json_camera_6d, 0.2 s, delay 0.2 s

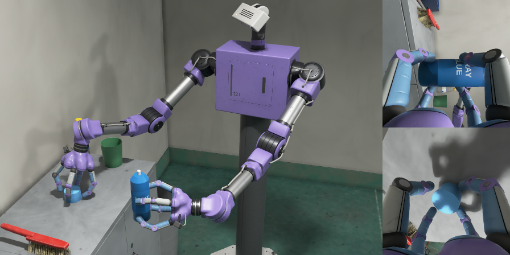R -495 265 1869, -23 95 21, 97 23 3, 82, tips 0 -51 179, 52 0 179, 0 51 179, -50 0 178. L -176 280 1627, -99 -3 10, -8 -35 -93, 85, tips 0 54 178, 51 4 177, -5 -51 177, -50 -6 177. Camera 1089, -2 -90 -44
{"right": {"position": [-0.495, 0.265, 1.869], "rotation": [0.025, -0.209, 0.977, 0.972, 0.234, 0.025], "gripper": 0.082, "thumb": [0.000, -0.051, 0.179], "index": [0.052, 0.000, 0.179], "middle": [0.000, 0.051, 0.179], "ring": [-0.050, 0.000, 0.178]}, "left": {"position": [-0.176, 0.280, 1.627], "rotation": [-0.066, 0.935, -0.350, -0.083, -0.354, -0.931], "gripper": 0.085, "thumb": [0.000, 0.054, 0.178], "index": [0.051, 0.004, 0.177], "middle": [-0.005, -0.051, 0.177], "ring": [-0.050, -0.006, 0.177]}}

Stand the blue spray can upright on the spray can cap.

{"right": {"position": [-0.476, 0.203, 1.822], "rotation": [-0.010, -0.207, 0.978, 0.973, 0.222, 0.056], "gripper": 0.095, "thumb": [0.000, -0.058, 0.179], "index": [0.058, 0.000, 0.179], "middle": [0.000, 0.057, 0.179], "ring": [-0.057, 0.000, 0.178]}, "left": {"position": [-0.176, 0.279, 1.627], "rotation": [-0.067, 0.934, -0.350, -0.082, -0.354, -0.931], "gripper": 0.070, "thumb": [-0.002, 0.031, 0.170], "index": [0.020, -0.018, 0.164], "middle": [0.019, -0.021, 0.164], "ring": [-0.021, 0.019, 0.164]}}
